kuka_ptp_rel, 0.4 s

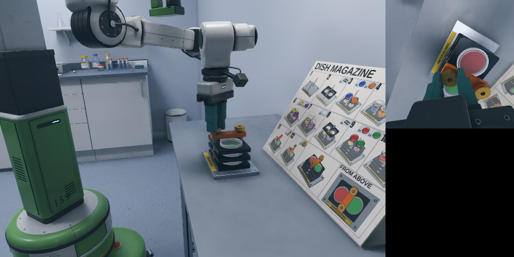R joints -79 82 93 128 -82 -92 143, 630 83 114, 0 0 -100, 22 98 0, 26. Torso joints 403. Base. Camera 922 -524 333, -49 81 -31, 86 50 -4

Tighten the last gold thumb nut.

PTP_REL {A1 -0.05, A2 -0.56, A3 -0.31, A4 -0.03, A5 0.21, A6 -0.59, A7 5.63}
GRIP(41.0)
